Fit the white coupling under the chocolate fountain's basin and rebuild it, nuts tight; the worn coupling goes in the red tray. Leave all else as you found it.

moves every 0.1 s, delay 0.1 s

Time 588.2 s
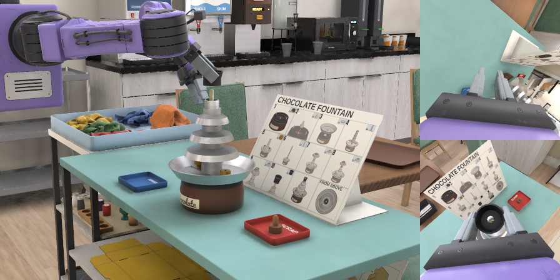C513 R505548628570571494492500400056e478515549 L495579731536584460557446438026e394522734

hold
R500501499
hold
hold
hold
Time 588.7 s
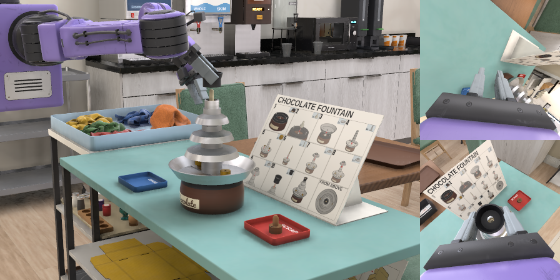C513 R505548628570571494492500400056e478515548 L495579731536584460557446438026e394522734

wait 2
R499502500
R499504500
R499507501
R500507501
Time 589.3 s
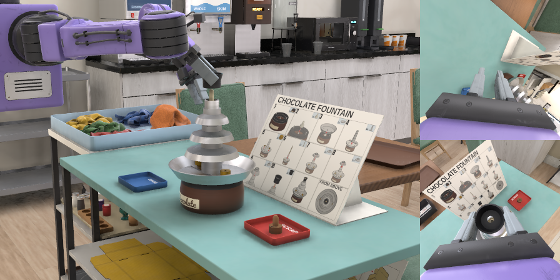C513 R505549628570571494492500400056e478515548 L495579731536584460557446438026e394522734

R500508500
R500507500
R500508499
R499508500
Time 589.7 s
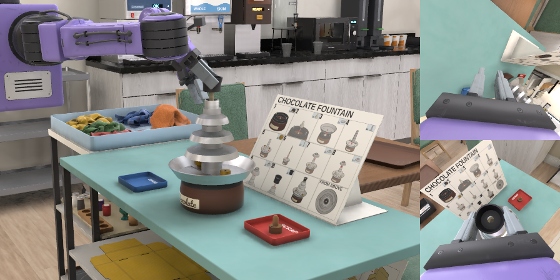C513 R505552628570571494492500400056e478516549 L495579731536584460557446438026e394522734

R500508500
R500507500
R500507500
R500507500
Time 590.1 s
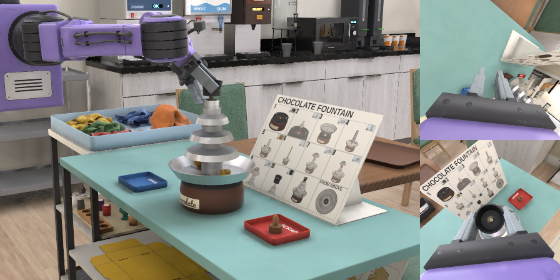C513 R505554628570571494492500400056e478517548 L495579731536584460557446438026e394522734

R499507500500499500500
R499508500
R500508500
R500508500
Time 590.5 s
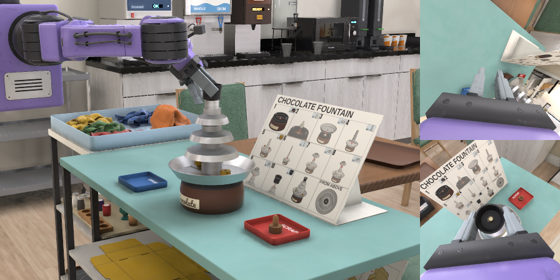C513 R505557628570571495493500400056e478518548 L495579731536584460557446438026e394522734

R500507500
R500507500
R500507500
R500507500
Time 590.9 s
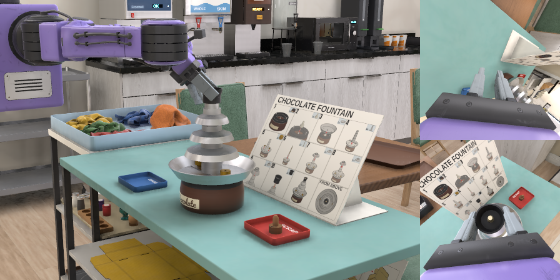C513 R505559628570571495493500400056e478519548 L495579731536584460557446438026e394522734

R500507500e499506502
R500507500
R499507500
hold
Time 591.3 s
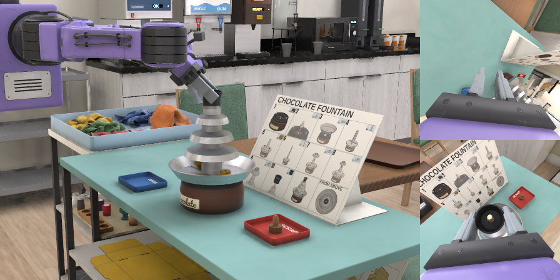C513 R505560628571570495492500400056e478520548 L494579731536584460557446438026e394522734

hold
R500506500
R500503500
R500501500
R500499500
R500498500
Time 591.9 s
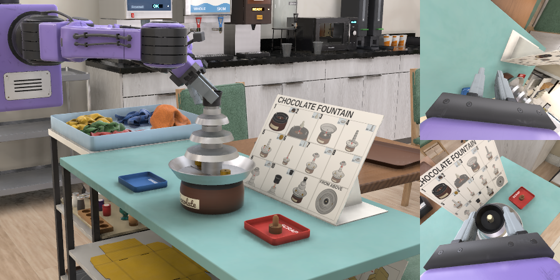C513 R505560628571570494493500400056e478520548 L495580731536584460557446438026e394522734

R500497500
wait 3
R499500500
hold
hold
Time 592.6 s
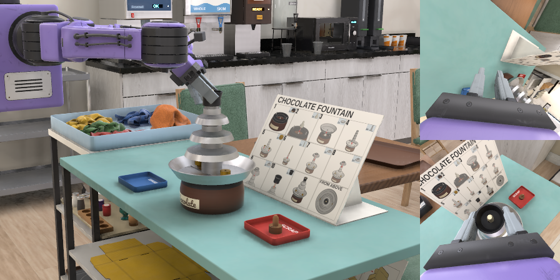C513 R505560628570571495493500400056e478520548 L495579731536584460557446438026e394522734

hold
R499500500500500500524
hold
hold
hold
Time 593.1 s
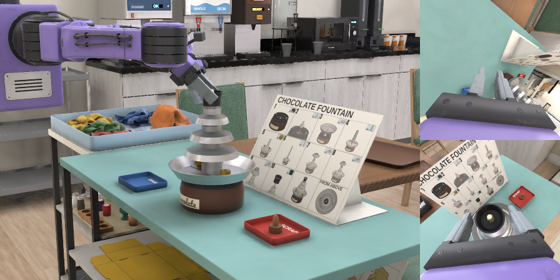C513 R505560628570571495493500400080e478520548 L495579731536584460557446438026e394522734

R499498500
R495492500
R487484501
R476472502
R467462503
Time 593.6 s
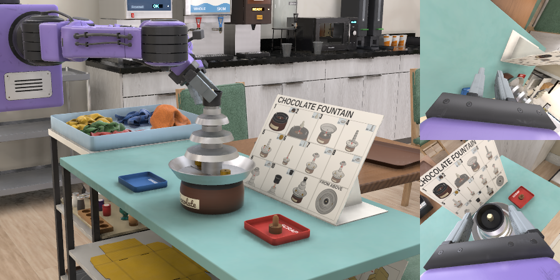C513 R503557628570571495493500400080e479517549 L495580731536584460557446438026e394522734

R461451503
R459446504
R461445503
R467451502499501500500
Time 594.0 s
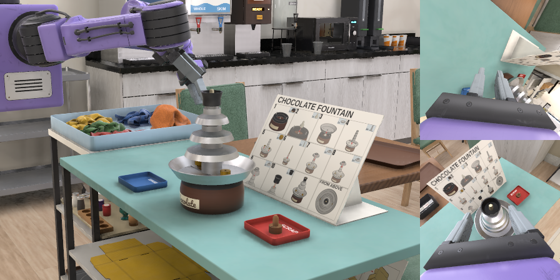C513 R491542630570571495493500400080e478504553 L495579731536584460557446438026e394522734

R475462501
R484474500e489467505
R492486500
hold
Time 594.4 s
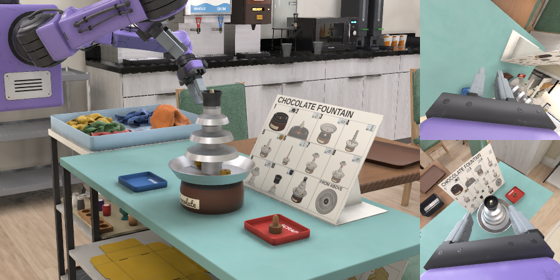C513 R483530630571571494492500400080e475492555 L495579731536584460557446438026e394522734

hold
hold
hold
hold
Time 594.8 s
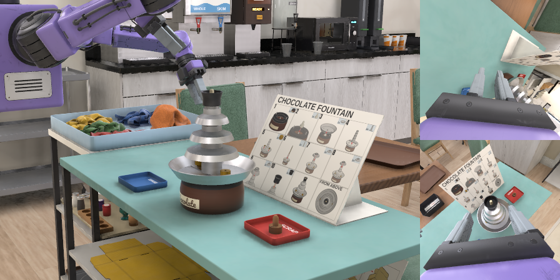C513 R482529630570571494492499400080e475491555 L495579731536584460557446438026e394522734

hold
hold
hold
hold
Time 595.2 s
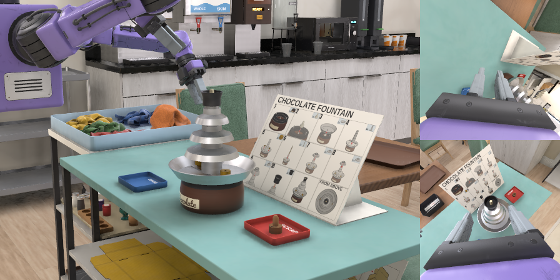C513 R482529630570571494492500400080e475491555 L495579731536584460557446438026e394522734

hold
hold
hold
hold
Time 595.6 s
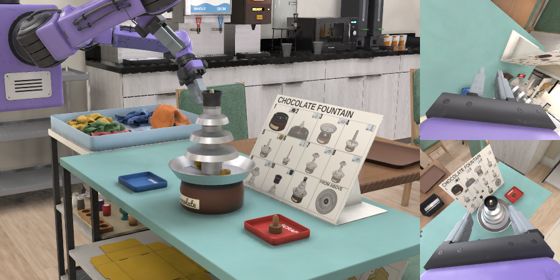C513 R482529630570571494492500400080e475491555 L495579731536584460557446438026e394522734

done
